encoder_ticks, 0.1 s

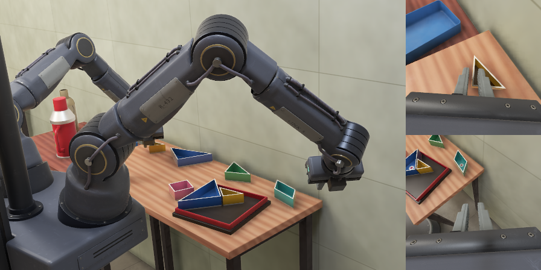R joints 67 34 12 83 33 59 60, 421 -526 842, 54 46 -70, 64 -77 0, 16. L joints 1 70 -3 73 83 -41 120, 677 290 711, 49 49 -72, 71 -71 0, 16. Torso joints 454. Camera -597 -1005 1375, 73 59 -34, 61 -79 -7
2813,2435,2183,2992,2418,2721,2734,16,2061,2841,2011,2878,2993,1576,3413,16,454

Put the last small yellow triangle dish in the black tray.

2813,2436,2183,2992,2418,2721,2734,16,2060,2842,2012,2875,2997,1574,3409,0,454
